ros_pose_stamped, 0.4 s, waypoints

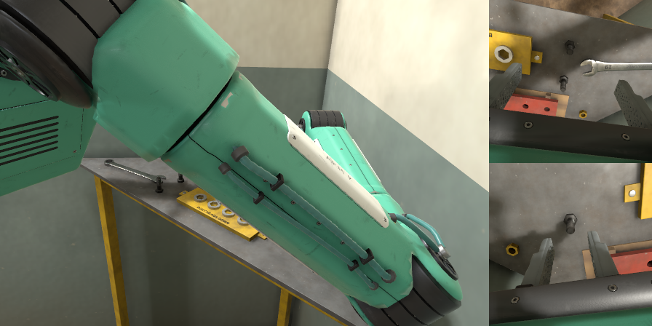R 548 -228 934, 0 0 -100, 0 100 0, 40. L 487 203 1001, -1 0 -100, 0 100 0, 110. Base. Camera -83 -532 1403, 71 55 -45, 63 -78 4
right_pose: {position: {x: 0.5482, y: -0.2276, z: 0.9339}, orientation: {x: 0.001, y: -1.000, z: -0.001, w: 0.002}}
right_gripper: {position: 0.0402}
left_pose: {position: {x: 0.4871, y: 0.2030, z: 1.0010}, orientation: {x: 0.001, y: -1.000, z: -0.002, w: 0.003}}
left_gripper: {position: 0.1100}
base: {forward: 0.0000, left: 0.0000, turn_left: 0.000}

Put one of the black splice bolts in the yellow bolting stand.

right_pose: {position: {x: 0.5470, y: -0.2281, z: 0.9195}, orientation: {x: 0.000, y: -1.000, z: -0.001, w: 0.002}}
left_pose: {position: {x: 0.4872, y: 0.2032, z: 1.0010}, orientation: {x: 0.001, y: -1.000, z: -0.002, w: 0.003}}
base: {forward: 0.0000, left: -0.0001, turn_left: 0.000}
